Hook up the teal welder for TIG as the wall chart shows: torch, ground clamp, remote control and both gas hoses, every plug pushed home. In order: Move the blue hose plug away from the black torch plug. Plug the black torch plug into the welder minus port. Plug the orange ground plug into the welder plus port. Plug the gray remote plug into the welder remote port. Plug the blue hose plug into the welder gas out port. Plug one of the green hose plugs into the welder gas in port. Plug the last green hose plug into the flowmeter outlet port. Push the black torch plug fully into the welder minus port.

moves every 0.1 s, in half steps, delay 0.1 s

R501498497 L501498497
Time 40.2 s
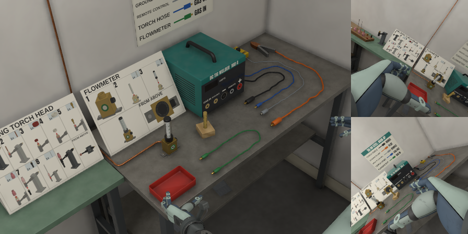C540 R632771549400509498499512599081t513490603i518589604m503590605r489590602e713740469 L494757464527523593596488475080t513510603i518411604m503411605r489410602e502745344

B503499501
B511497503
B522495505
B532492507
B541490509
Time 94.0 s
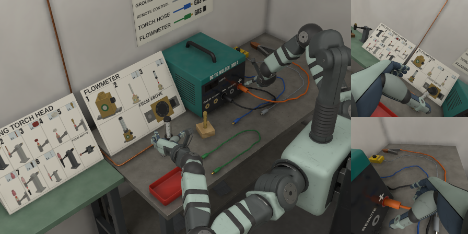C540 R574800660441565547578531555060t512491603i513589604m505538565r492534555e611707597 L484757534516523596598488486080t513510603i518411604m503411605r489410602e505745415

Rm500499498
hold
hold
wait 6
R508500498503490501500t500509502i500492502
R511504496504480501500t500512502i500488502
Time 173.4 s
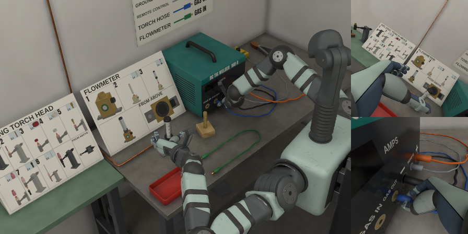C540 R537815645436566540572531563000t511531604i514545605m506538553r492535548e588728598 L484757534516523596598488486080t513510603i518411604m503411605r489410602e505745415

R494494500497516499500r500501499
R492494501501518502500t503513496i502487495
R490492501501514502500t504515495i503485494
R489494504500508500500t504516494i503482492
R487494504501506502500t505517492i504479490
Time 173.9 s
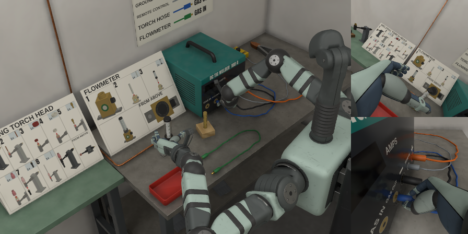C540 R536815645443568546579531552000t509535603i514546605m506538553r492537547e583731596 L484756534516523596598488486080t513510603i518411604m503411605r489410602e505745415

R487494506503506501500t506519492i505477489
R490494507503506501500t506519491i505476488
R490492509
R489490512501502502500
R487488511501502502500
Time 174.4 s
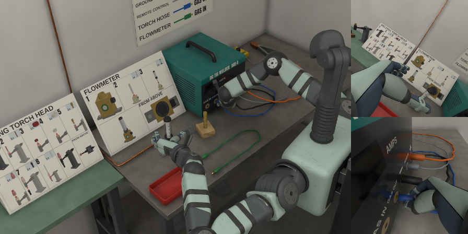C540 R535815646445568548582531549000t508537602i514545605m506538553r492537546e582732595 L484756533516523596598488486080t513510603i518411604m503411605r489410602e505745415

R484488509503502503500
R482488508503502503500
R480490509
R482492510
R485492511
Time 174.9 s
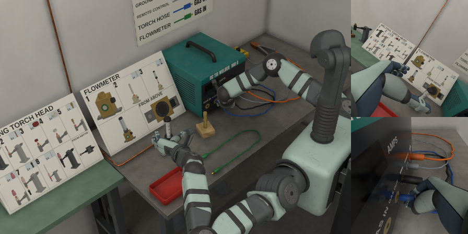C540 R535815646446568549582531547000t507538601i514545605m506538552r492537546e581733594 L484756534516523596598488486080t513510603i518411604m503411605r489410602e505745415

R488490514
R486488515
R483486514
R480484510
R480486510
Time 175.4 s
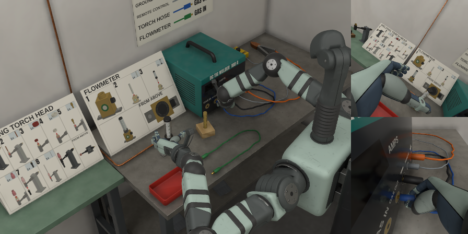C540 R535815646446569549582531547000t507539601i514545605m506538552r492537546e581733594 L484756534516523596598488486080t513510603i518411604m503411605r489410602e505745415

R481488512503500503500
hold
hold
hold
R488490508
R495494506
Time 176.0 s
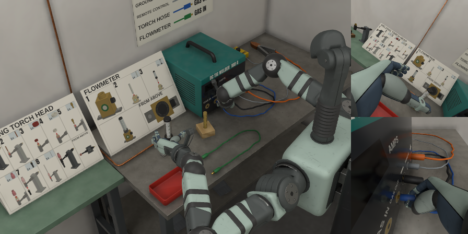C540 R535815646446568550583531547000t507539601i514544605m506538552r492537546e580733594 L484756534516523596598488486080t513510603i518411604m503411605r489410602e505745415

R499498503
R502500499
hold
hold
hold
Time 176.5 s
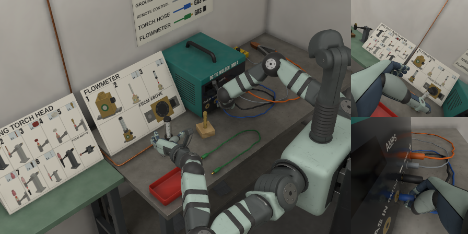C540 R535816646445567550582531548000t508538601i514543605m506538552r492537546e581733595 L484757534516523596598488486080t513510603i518411604m503411605r489410602e505745415

Rt507514494i504482491r500499501
Rt506502499i501495497m500500502r500499504
Rt505489502i499510500m500499505r500498505
Rt504485503i498515501m500499507r500497507
Rt504484502i498516501m499499507r500498507
Rt502489501i499509501m499500503r500499506
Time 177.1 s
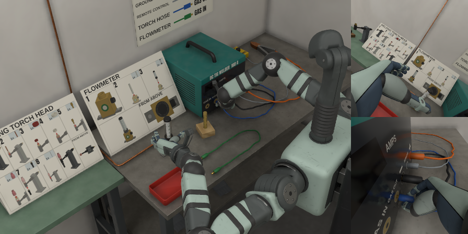C540 R535815646445567550582531548007t512526604i513554605m506537557r492534553e581733595 L484757533516523596598488486080t513510603i518411604m503411605r489410602e505745415

Rt501496500i500502500m500500502r500500505
Rt500501500m500500502
Rr500501502
Rm500500502
Rr500501500
